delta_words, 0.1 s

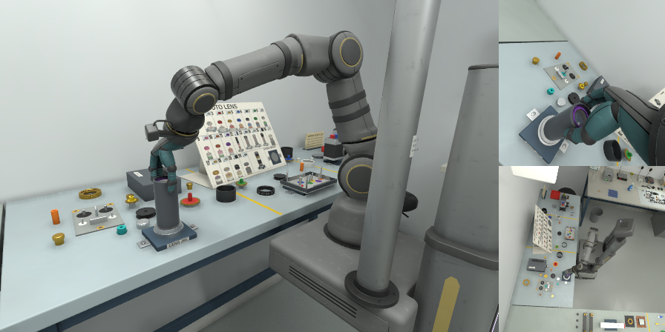R -172 192 531, 0 100 -2, -69 2 73, 40, tips 15 13 105, 21 66 105, 6 66 105. Base. Camera 314, 0 27 96, 100 -2 0

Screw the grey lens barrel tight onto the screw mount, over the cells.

R right 0 tipaway 1 cw 35 close 15t501526494i498484497m499484496 B500500500
